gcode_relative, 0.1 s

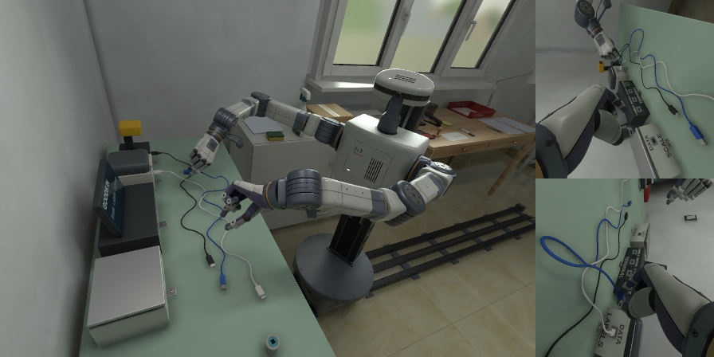R 636 -421 86, 57 -41 -71, 59 80 1, 1, tips 15 36 123, 17 59 125, 6 45 63, -10 43 56, -22 42 51. L 749 -90 169, 64 -30 -71, 42 91 0, 17, tips 15 -25 124, 15 -69 125, 6 -44 74, -10 -40 66, -22 -39 59. Base. Camera 1059 264 638, -64 -51 -58, -68 73 11

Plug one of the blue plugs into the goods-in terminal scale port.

T1 G91 G1 X13.7 Y6.5 Z-1.4 A0.1 B-0.1 C3.1 S0.0
T2 G91 G1 X0.0 Y0.0 Z0.0 A0.0 B0.0 C0.0 S16.6
